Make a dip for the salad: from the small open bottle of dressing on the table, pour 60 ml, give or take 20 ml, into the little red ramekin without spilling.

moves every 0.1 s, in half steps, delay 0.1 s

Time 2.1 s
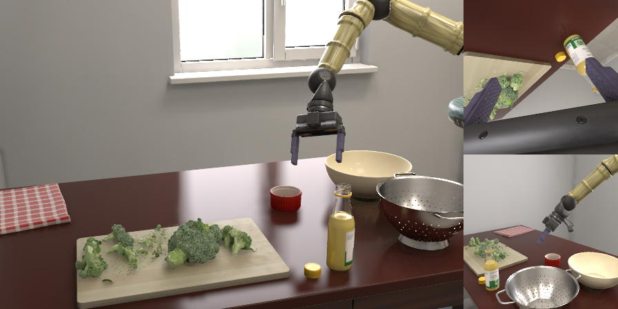C518 R552613584486577438588481457110e605516662

R511520411478472515500
R510520413478472515500
R509520421478472515500
R510520427478472515500
R511518433478474515500
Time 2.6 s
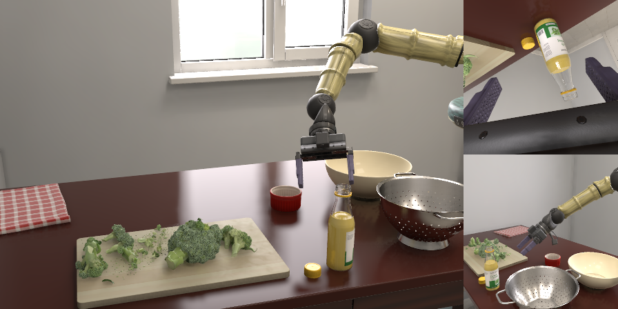C518 R555619560496562422598488486110e596539662

R511516438478474515500
R509516445480476514500
R507516455483482510500
R505512464490488507500
R504510471
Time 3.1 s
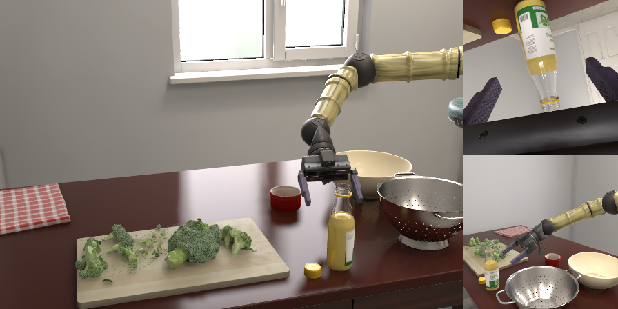C518 R557624545507548412600499508110e594563656

R503506483
hold
R498500501
hold
hold
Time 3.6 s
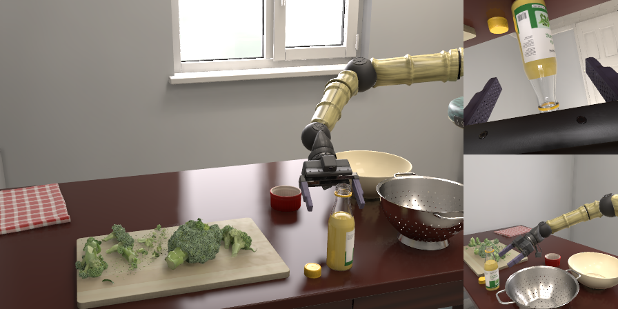C518 R557625542508547412600500509110e593566653

R500502496
R500504491
R500512480
R500520467
R501526455
R502528448500500500486
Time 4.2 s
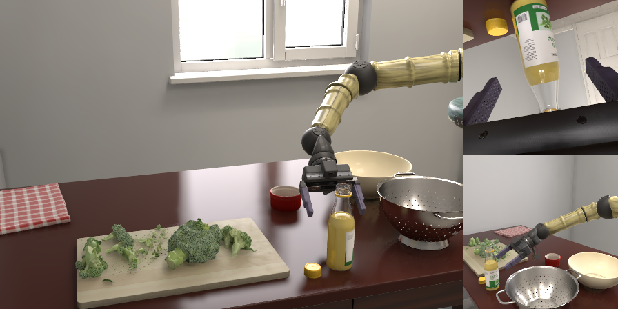C518 R557628538508547412600500509110e593569649

R503526450
R506524455500500500487
R503518463
R503514472500502500497
R501510479
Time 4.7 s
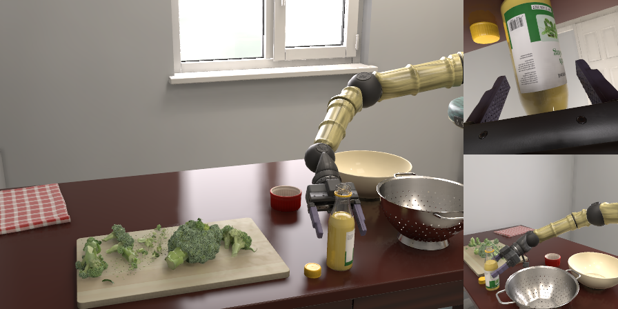C518 R558634525508547412600500510086e593575636

R503506488
R501502493
hold
R500500500
R501500502500500500460
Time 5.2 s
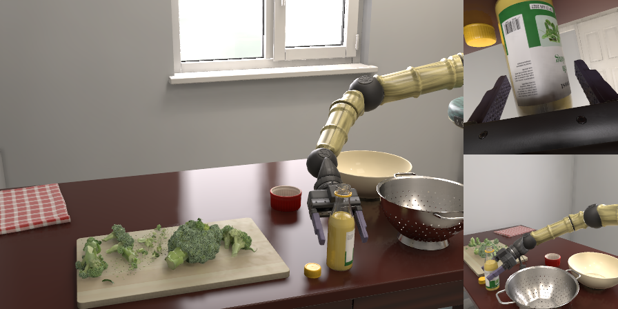C518 R558636522508547412600500509083e593576633

R500500500500500500460
R500500500500500500460
R500500500500500500460
R500500500500500500490
R500500500500500500490
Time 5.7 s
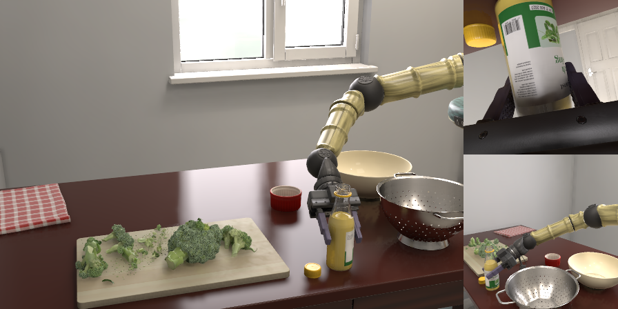C518 R558636522508547412600500509057e593577633

R500500500500500500490
hold
hold
hold
hold
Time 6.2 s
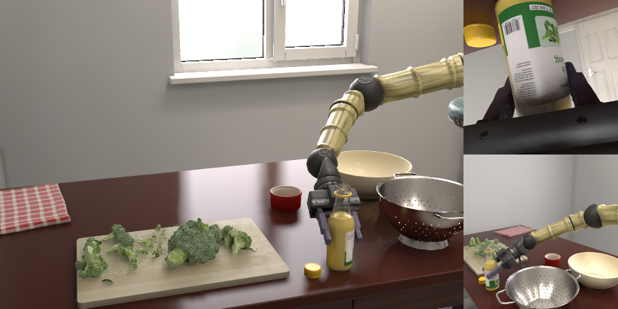C518 R558636522508547412600500509057e593577633

R501492502
R499482503
R494464511
R490452525
R479446545502498504500
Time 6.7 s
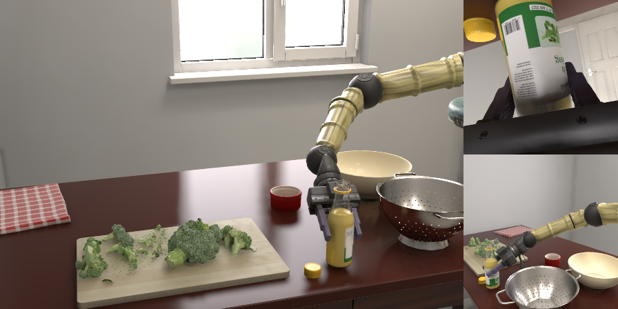C518 R558633523508547412600500509057e593574634

R468448564503496507500
R460458580506496513500
R456470591510496517500
R455480596512496521500
R453486597512496525500
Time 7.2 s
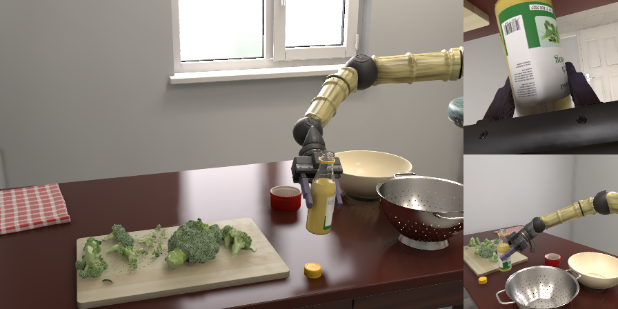C518 R549622541505552415599509511057e592562647

R451494598513494527500
R451500598514494525500
R451506598514496525500
R451510598512496525500
R451512598512494525500
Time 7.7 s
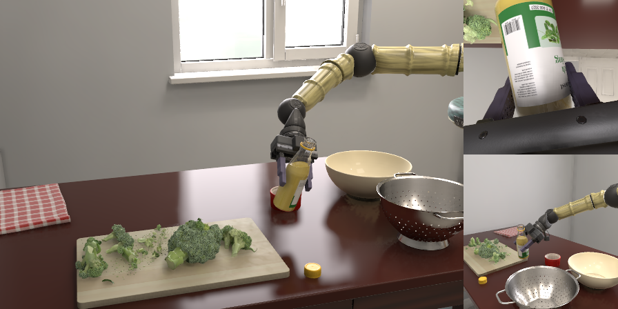C518 R535621568495562422594530518057e594556660

R450516596512494525500
R452520595512496525500
R450522596510496526500
R449524594511496528500
R450528592512496530500
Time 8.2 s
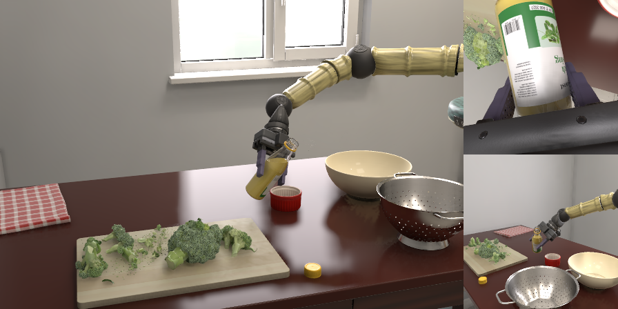C518 R522627594483568428583549527057e597560670

R451530589513496532500
R456532585513496533500
R462530569513496533500
R469524552512498530500
R479516532509500524500
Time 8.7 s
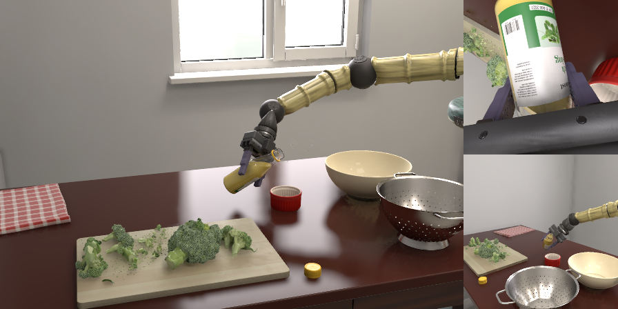C518 R509636617466569435564567538057e600569675

R486510518508500521500
R494504507505500515500
R497500504502500508500
R499496503502500504500
R500496500501500502500
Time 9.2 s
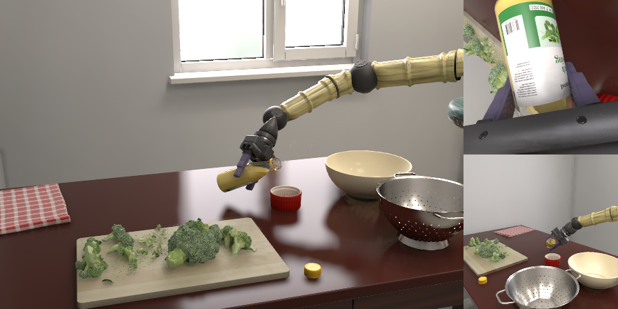C518 R506639622456566439552574542057e602572679

R502496499
hold
hold
hold
hold
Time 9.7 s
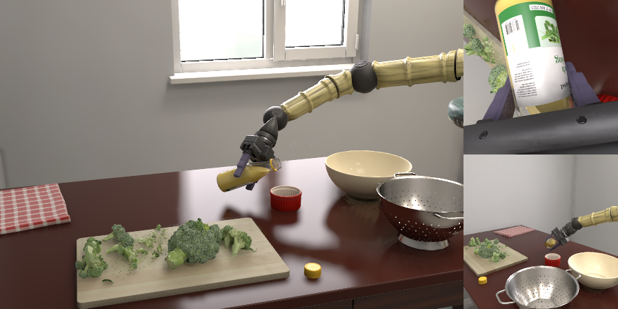C518 R506639622455566439551574543057e602572679

hold
hold
hold
hold
R498498501502500504500
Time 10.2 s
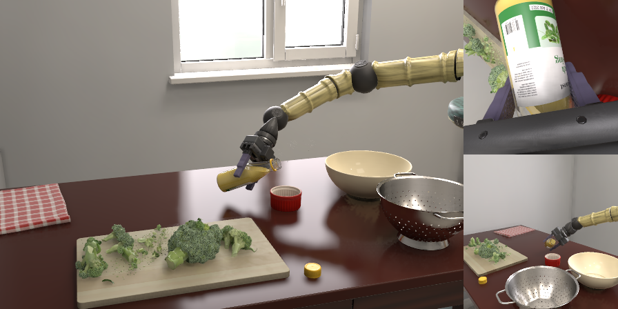C518 R506639622455566439552574543057e602572679

R498502501503500507500
R497504504503500512500
R497506504505500515500
R496506502506500517500
R496504502506500517500
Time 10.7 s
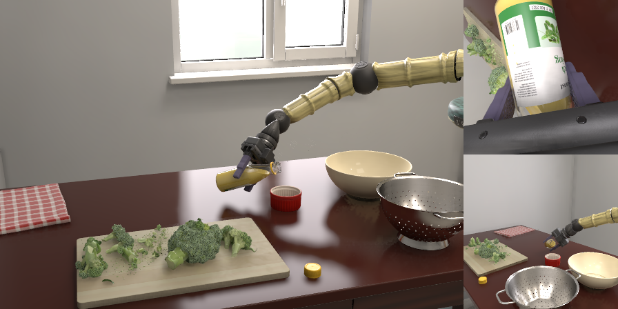C518 R505640623450564441545577545057e603573680

R497500504506500517500
R499498503505500515500
R498494501504500514500
R499492498503500512500
R500492500504500509500
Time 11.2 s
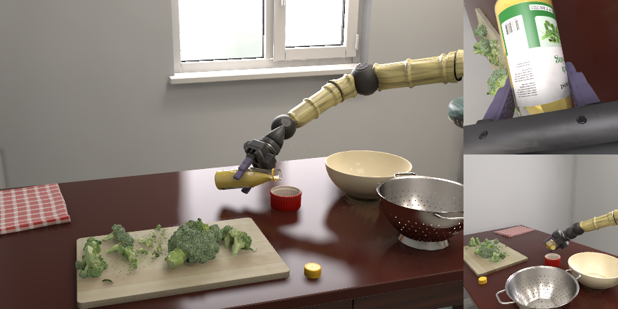C518 R504641623441558444534581549057e605575683

R501492502504500509500
hold
R501494502502500504500
hold
hold
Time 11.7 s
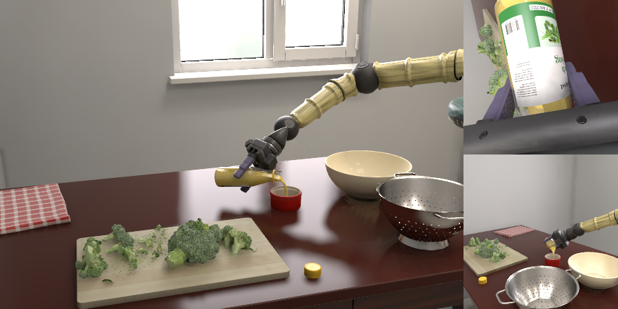C518 R504640623437556446528581551057e605574684

hold
hold
hold
hold
hold
